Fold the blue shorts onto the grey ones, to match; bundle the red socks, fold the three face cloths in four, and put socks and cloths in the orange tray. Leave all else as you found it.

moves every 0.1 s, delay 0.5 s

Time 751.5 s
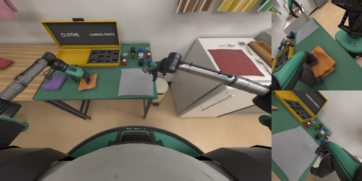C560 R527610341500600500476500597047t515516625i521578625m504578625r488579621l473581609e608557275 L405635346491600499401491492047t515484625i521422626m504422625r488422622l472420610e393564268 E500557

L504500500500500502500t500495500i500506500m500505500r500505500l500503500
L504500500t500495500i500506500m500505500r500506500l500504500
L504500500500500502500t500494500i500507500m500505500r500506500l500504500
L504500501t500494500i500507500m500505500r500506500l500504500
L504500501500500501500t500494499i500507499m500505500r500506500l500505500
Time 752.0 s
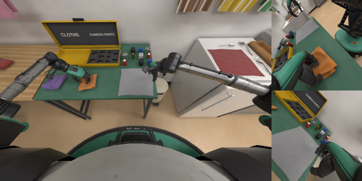C560 R527610341500600500476500597047t515516625i521578625m504578625r488579621l473581609e608557275 L407635346489599499401489492031t515476625i521431626m504430625r488430622l472425610e393565268 E500557

L504500500500500501500t500494499i500507499m500505500r500506500l500506500
L504500500500500502500t500495500i500506500m500505500r500506500l501506500
L503500500i500505500m500505500r500506500l501506500
L504500500500500501500t500496500i500505500m500505500r500506500l500506500
L504500500499500501500t500494500i500507499m500505500r500506500l500506500
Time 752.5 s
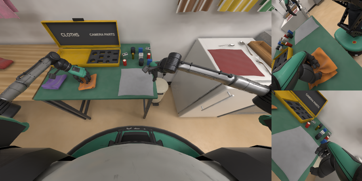C560 R527610341500600500476500597047t515516625i521578625m504578625r488579621l473581609e608557275 L408635346486599499401486492015t515469625i521440626m504438625r488439622l472430610e393565268 E500557

L504500500499500501500t500493499i500507499m500505500r500506499l500506499
L502500500500500501500t501492499i500507498m500506500l500506499
Lt501497499m500506500r500503500l500506500
Li499502499m500507499
L500500500t502483495i499507497m501505497l500506500
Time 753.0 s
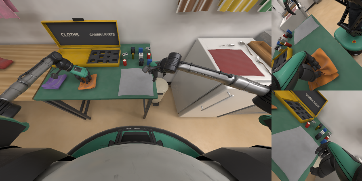C560 R527610341500600500476500597047t515516625i521578625m504578625r488579621l473581609e608557275 L410635346483599499402483492005t514465625i521446626m504445626r488448622l472440610e393565268 E500557

Lt504471490i498512495m501506496
Lt505463484i498516492m501508494
hold
Li499518492
Lt505466485m501510495
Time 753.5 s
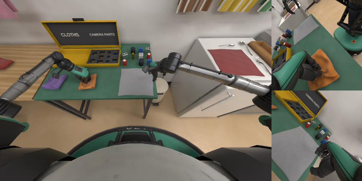C560 R527610341500600500476500597047t515516625i521578625m504578625r488579621l473581609e608557275 L411635346482598499402482492000t514466626i521452625m504450627r488453622l472448610e393565268 E500557

hold
hold
hold
hold
L499494500
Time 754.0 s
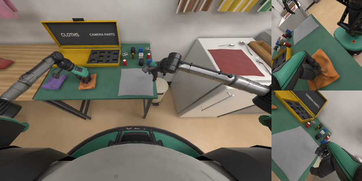C560 R527610341500600500476500597047t515516625i521578625m504578625r488579621l473581609e608557275 L411635346482598499402482492000t514463625i521450626m503448626r488453622l472451609e393565268 E500557

L499488500
L499484501
L500483501
L500482501
L501481501
L506480502
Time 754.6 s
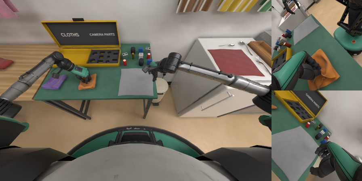C560 R527610341500600500476500597047t515516625i521578625m504578625r488579621l473581609e608557275 L411633346482598499402482492000t513461625i521450625m503448626r488453622l472451609e392564267 E500557

L510480503499500501500
L513482503499500502500
L516485503500500503500
L516489502500500503500
L516491502499500503500
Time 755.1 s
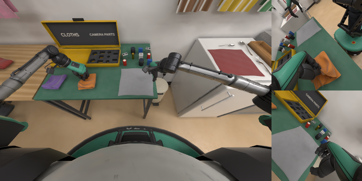C560 R527610341500600500476500597047t515516625i521578625m504578625r488579621l473581609e608557275 L411624347482598499402482492000t513461625i521450625m503448626r488453622l472451609e390561267 E500557

L516493502499501504500
L517494502500501504500
L516495502500501504500
L516496501500501503500
L515498501500500503500
